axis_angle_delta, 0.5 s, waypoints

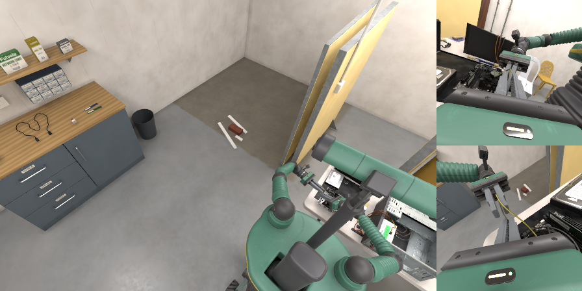R 541 104 63, 16 87 -46, 94 -27 -19, 4. L 542 120 102, -7 -99 -8, -99 6 15, 12. Base. Camera -527 93 1545, 45 44 -77, 71 -71 1

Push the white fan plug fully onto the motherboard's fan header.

right rotation: 0.60 -0.61 -0.52 0.1; gripper: 0.0
left position: 0.1 0.7 0.1; rotation: 0.77 0.14 0.62 0.9; gripper: 2.4
base: 0.0 0.0 0.0
